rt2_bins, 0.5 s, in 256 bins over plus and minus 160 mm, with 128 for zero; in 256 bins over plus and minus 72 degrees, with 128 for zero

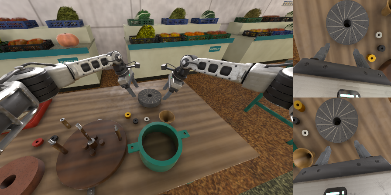R 579 -75 83, 11 39 -92, 99 -7 9, 74. L 592 103 84, 5 -40 -92, -99 7 -9, 74. Base. Head 3 41. Camera 124 5 439, 75 5 -66, 6 -100 0

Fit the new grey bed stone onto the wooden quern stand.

0 128 130 98 128 129 127 84 128 125 99 128 128 128 82 128 128 128 128 128
